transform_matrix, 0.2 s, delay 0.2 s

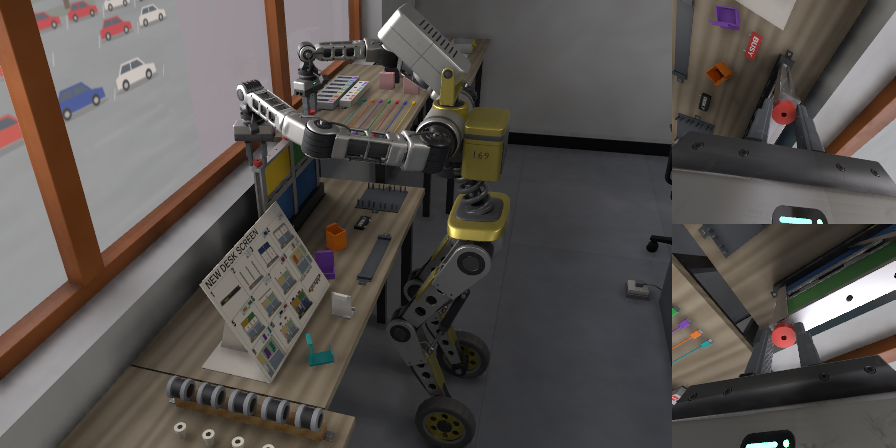R 566 -203 338, 0 0 -100, 25 97 0, 29. L 556 237 338, 0 1 -100, 97 26 0, 29. Base. Camera -246 1697 1055, 31 -81 -50, -94 -34 -4
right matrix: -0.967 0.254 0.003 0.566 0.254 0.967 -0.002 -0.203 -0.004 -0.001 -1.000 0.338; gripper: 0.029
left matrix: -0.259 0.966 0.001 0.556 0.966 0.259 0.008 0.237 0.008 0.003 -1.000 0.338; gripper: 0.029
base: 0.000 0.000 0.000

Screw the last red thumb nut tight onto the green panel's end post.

right matrix: -0.392 0.920 0.002 0.566 0.920 0.392 -0.004 -0.203 -0.004 0.000 -1.000 0.337; gripper: 0.020
left matrix: 0.604 0.797 0.004 0.556 0.797 -0.604 0.006 0.237 0.007 0.000 -1.000 0.336; gripper: 0.020
